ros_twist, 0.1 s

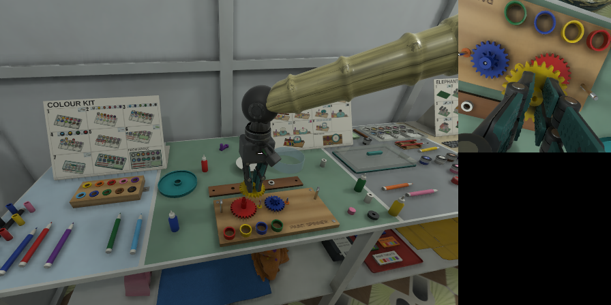R 550 -180 921, 0 1 -100, 4 100 1, 13. Base. Camera 137 -20 1305, 82 -18 -54, -21 -98 0

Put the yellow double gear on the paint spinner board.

twist: {linear: {x: -0.008, y: -0.062, z: -0.119}, angular: {x: 0.00, y: 0.00, z: 0.00}}
gripper: {position: 0.000}
cmd_vel: {linear: {x: 0.000, y: 0.000}, angular: {z: 0.00}}
